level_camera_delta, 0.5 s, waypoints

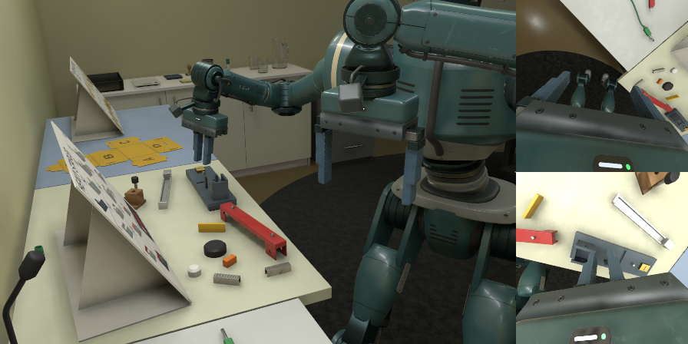R -157 402 1116, -14 99 1, -80 -12 59, 20. L 131 249 570, 0 100 0, -78 0 63, 110. Base. Camera 524, -1 37 93, 100 4 0

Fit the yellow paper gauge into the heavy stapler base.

R519510402489566508500 L500500500
